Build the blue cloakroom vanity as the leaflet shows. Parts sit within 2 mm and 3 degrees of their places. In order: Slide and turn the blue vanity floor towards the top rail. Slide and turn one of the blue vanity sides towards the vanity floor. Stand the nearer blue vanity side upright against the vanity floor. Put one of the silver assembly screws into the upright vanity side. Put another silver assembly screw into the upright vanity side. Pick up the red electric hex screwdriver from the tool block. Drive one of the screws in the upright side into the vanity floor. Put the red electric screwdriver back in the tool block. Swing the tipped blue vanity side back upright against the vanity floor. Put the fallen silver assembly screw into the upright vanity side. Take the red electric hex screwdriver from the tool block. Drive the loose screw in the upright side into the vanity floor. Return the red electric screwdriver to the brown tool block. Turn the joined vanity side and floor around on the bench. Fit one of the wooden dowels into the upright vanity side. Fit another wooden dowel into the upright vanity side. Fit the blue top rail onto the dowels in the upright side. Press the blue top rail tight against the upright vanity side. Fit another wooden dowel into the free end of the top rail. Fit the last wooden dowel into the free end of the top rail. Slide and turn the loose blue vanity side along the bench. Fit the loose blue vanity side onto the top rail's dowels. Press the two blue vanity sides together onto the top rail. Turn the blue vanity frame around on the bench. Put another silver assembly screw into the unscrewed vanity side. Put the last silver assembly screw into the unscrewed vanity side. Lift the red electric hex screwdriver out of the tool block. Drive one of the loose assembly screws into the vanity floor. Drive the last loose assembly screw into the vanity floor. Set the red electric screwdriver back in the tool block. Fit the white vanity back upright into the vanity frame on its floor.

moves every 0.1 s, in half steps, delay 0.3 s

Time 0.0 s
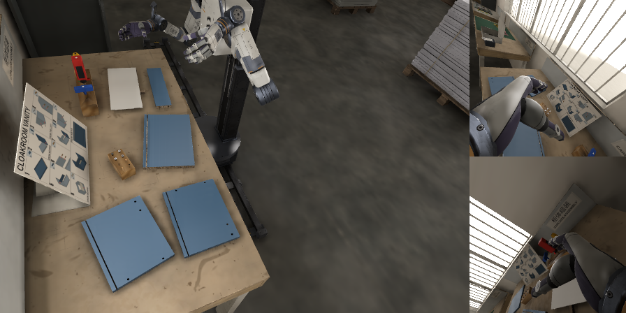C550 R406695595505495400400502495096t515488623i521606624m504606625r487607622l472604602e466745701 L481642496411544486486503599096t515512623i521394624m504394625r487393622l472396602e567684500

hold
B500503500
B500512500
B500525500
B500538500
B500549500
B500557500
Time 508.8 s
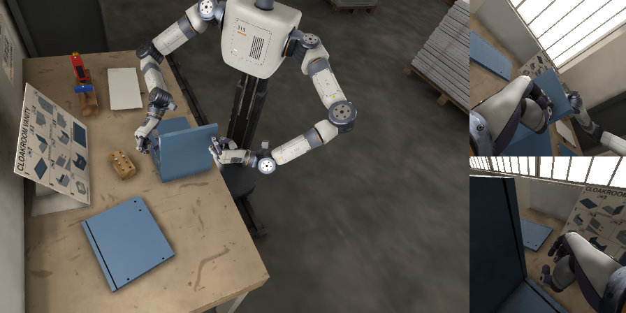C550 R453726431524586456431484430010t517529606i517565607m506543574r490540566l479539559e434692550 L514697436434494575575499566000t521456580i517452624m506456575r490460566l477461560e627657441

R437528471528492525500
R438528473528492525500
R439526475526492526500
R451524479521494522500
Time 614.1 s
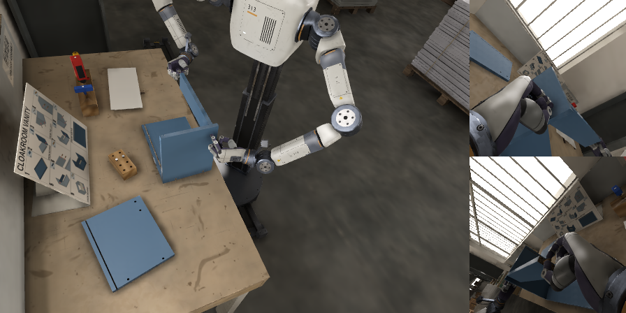C550 R474691518541501409409500459000t518538605i519556608m506545563r490543556l478542551e435633601 L513697437434494574575499567000t521456580i517451625m506456575r490460566l477461560e624649427

R504500495 L496500509
R504500495 Li500501500
R506500494 L496500509
R506500491e497506492 L495500510
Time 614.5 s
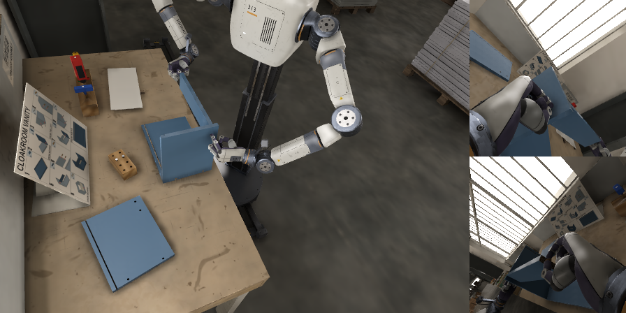C550 R475691516541501409409500459000t518538605i519556608m506545563r490543556l478542551e435634601 L513697437433494574575499567000t521456580i517452625m506456575r490460566l477461560e624649427

R507500489 L496500512
R507500489
hold
hold
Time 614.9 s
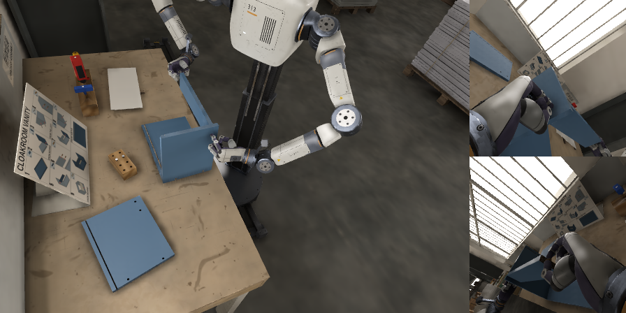C550 R475691516541501409409500459000t518538605i519557607m506545563r490543556l478542551e435635600 L513697437433494574574499567000t521456580i517453624m506456575r490460566l477461560e624649428

L496500509
R505500492
R502500496 L498500504
R501502497t502519488i505478483 L500500500
R502502499t501507496i502491495 L502500496
Rt500499500i500501500 L504500495
R500502500t500497500i499503500 L503500493
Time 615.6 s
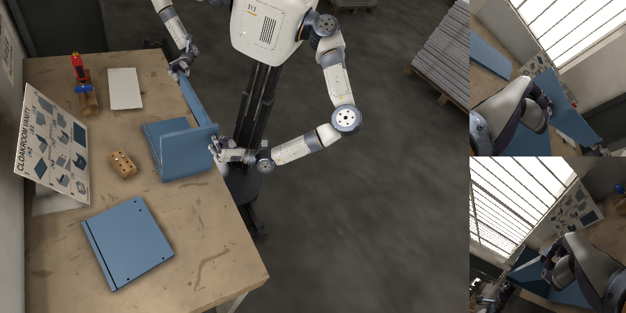C550 R475691516541500409409500459000t518538605i519556607m506545563r490543556l478542551e435635600 L513697437433494574575499567000t521456580i517452624m506456575r490460566l477461560e624649427

Rt500494501i499505500 L503500493
Rt499490502i498508500m500499505r500498504l500499504
Rt499493501i499506500m500498507r500499504l500499503 L502500496
Rt499497500m500498507r500498507l501498505
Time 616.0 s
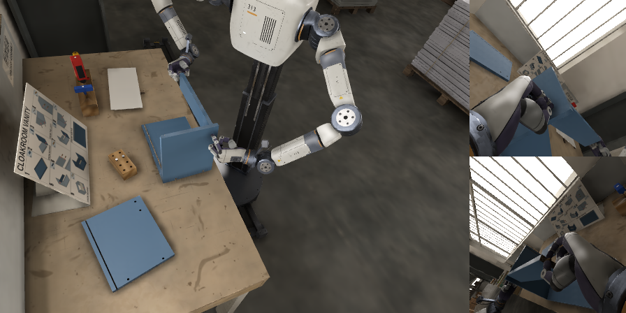C550 R475692516541500409409500459000t518536605i518559607m506545563r490543556l478542551e435635600 L514697436434494575575499566000t521456580i517453624m506456575r490460566l477461560e624649427

R499500503m500500506l500500503
R495498510m500501504r500500503l500500503
R491498520t500505500i500495500m500501503r500500503l501499504
R490500521l501499503
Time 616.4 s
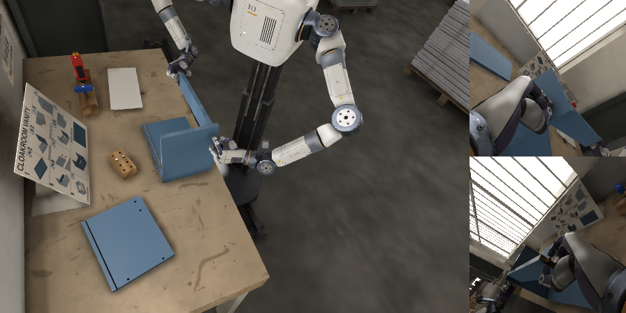C550 R475692516541500409409500459010t517529606i517565607m506542570r490541562l478540555e435635600 L514697436434494575575499566000t521456580i517453624m506456575r490460566l477461560e624649427

R492502517
R495500510i500495500
Rt500501500
Rt500502500i500495500
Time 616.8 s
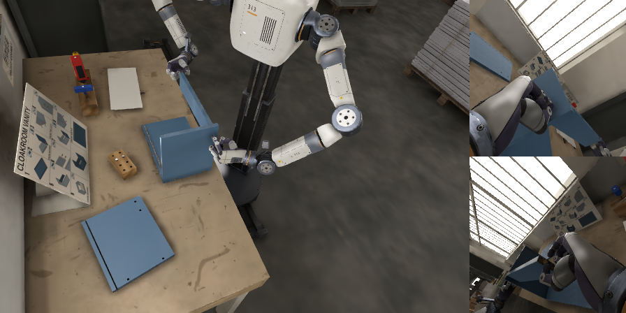C550 R474692519541501409409500459004t517533606i518561608m506543574r490540566l479539559e435632601 L514697436434494575575499566000t521456580i517453624m506456575r490460566l477461560e624649427

Rt500503500i500495500
Rt500503500i500495500
Rt500503500i500495500
Rt500503500i500497499
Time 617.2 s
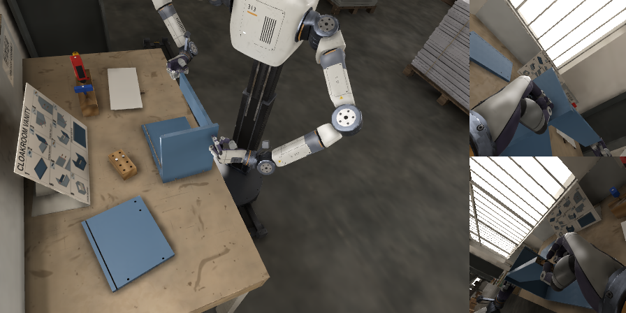C550 R473692520541501409409500459000t517535606i518556608m506543574r490540566l479539559e435632601 L514697436434494575575499566000t521456580i517453624m506456575r490460566l477461560e624649427

Rt500503500
Rt500504500
Rt500504500i500499500
Rt501506496i501493496m500500499r500500499l500500499
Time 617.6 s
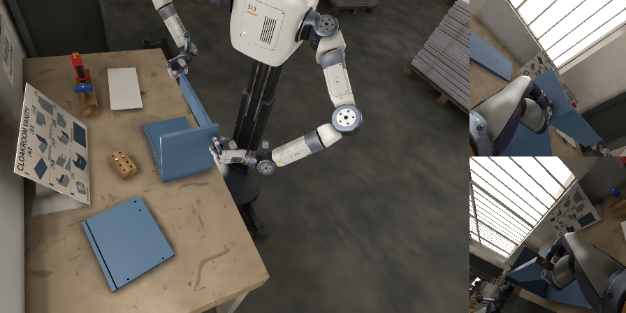C550 R473692520541500409409500459000t517538606i519552608m506543574r490540566l479539559e435632601 L514697436434494575575499566000t521456580i517453624m506456575r490460566l477461560e624649427

Rt501503498i501495498m500500497r500500497l501500497
Rt501501498i501497498m500500497
Rm500500497r500500497l500500497
Rt500502499m500500497r500500497l500501498
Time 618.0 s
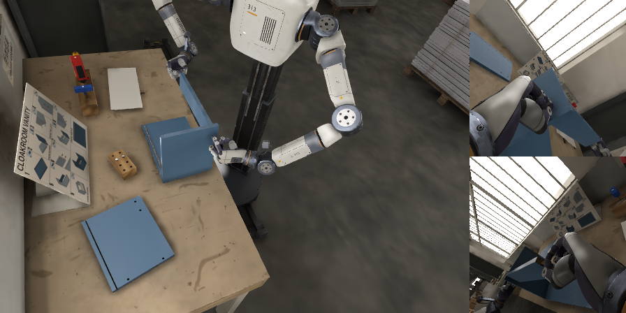C550 R473692520541500409409500459000t517540606i519551608m506543572r490540565l479539558e435632601 L514697436434494575575499566000t521456580i517453624m506456575r490460566l477461560e624649427

R499500498t500502499r499501498 L499500503
R500500496 L499500506
R498500494 L497500507499500498500
R498500494 L496500505
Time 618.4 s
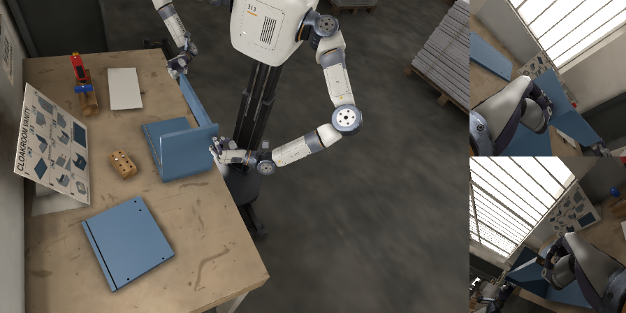C550 R473692520541500409409500459000t517540606i520551607m506543569r490541561l479540555e435632601 L514697436434494575575499566000t521456580i517453624m506456575r490460566l477461560e624649427

R500500496i500499499
R502500496 L499500503
R502500496t500501499 L499500503
R504500495 L499500506
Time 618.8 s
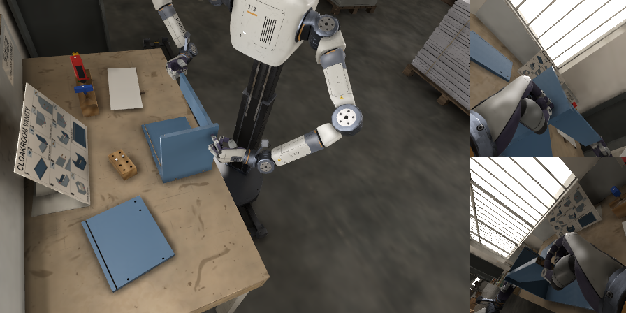C550 R473692519541500409409500459000t517540606i520551607m506543568r490541561l479540555e435632601 L514697437434494575575499566000t521456580i517453624m506456575r490460566l477461560e624649427

R504500495t501506496i501494496 L499500506
R505500492t503518489i504484489 L498500508
R506500491t505526480i506477480m500501498r500501498l500500499 L496500509i500498501
R507498489t505528478i506475478m500500497r500501497l500501498 L496500512
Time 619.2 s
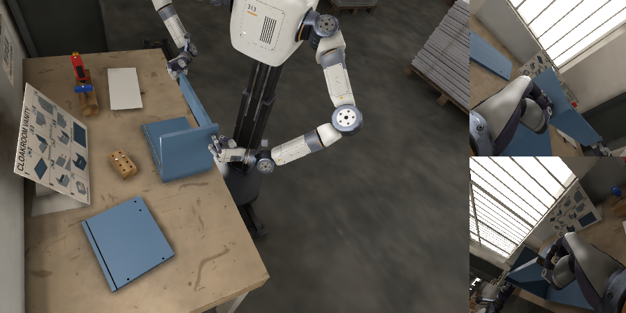C550 R474692519541500409409500459000t517540605i519551606m506543568r490541561l479540555e435633601 L514697437433495574575499567000t521456580i517453624m506456575r490460566l477461560e624649427

R510498486i506475479m500500497 L495500515
R511498484m500500497r500501497l500501498 L495500518
R513500483i506475478m500501498l500501498 L493500519
R513498483 L492500521
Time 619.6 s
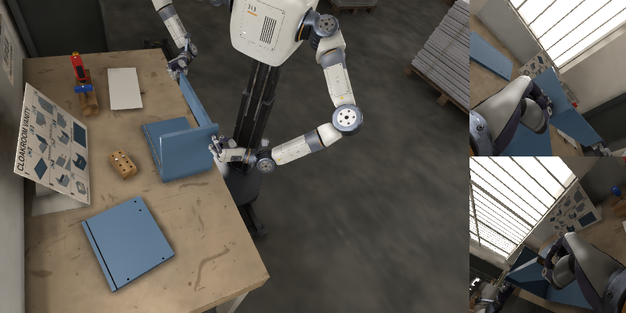C550 R474692518541501409409500459000t517542605i520551606m507544566r490542558l478541553e435633601 L514697437433495574574499567000t521456580i517452625m506456575r490460566l477461560e624649428

R513498483m500501499 L491500523i499500500
R511498484 L490500525
hold
R511498484
